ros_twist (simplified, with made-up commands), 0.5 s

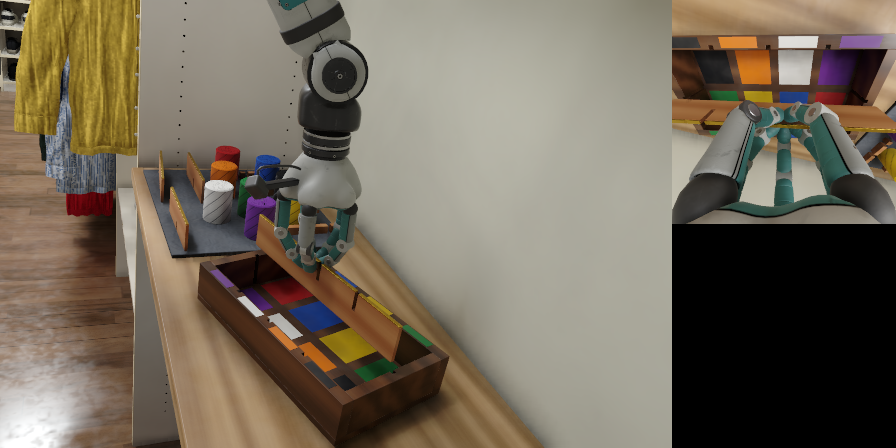R 583 -100 125, 4 -4 -100, 53 85 -1, 6, tips 0 -12 145, 11 -4 145, 5 10 145, -5 7 143, -11 -2 145. Base. Camera 358 -755 503, 32 85 -42, 95 -28 16

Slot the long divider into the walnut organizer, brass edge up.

twist: {linear: {x: 0.000, y: -0.003, z: -0.009}, angular: {x: 0.00, y: 0.00, z: 0.00}}
gripper: {position: 0.000}
thumb: {thumb_x: 0.000, thumb_y: 0.000, thumb_z: 0.000}
index: {index_x: 0.002, index_y: 0.003, index_z: 0.000}
middle: {middle_x: 0.000, middle_y: 0.000, middle_z: 0.000}
ring: {ring_x: 0.000, ring_y: 0.000, ring_z: 0.000}
little: {little_x: 0.000, little_y: 0.000, little_z: 0.000}
cmd_vel: {linear: {x: 0.000, y: 0.000}, angular: {z: 0.000}}
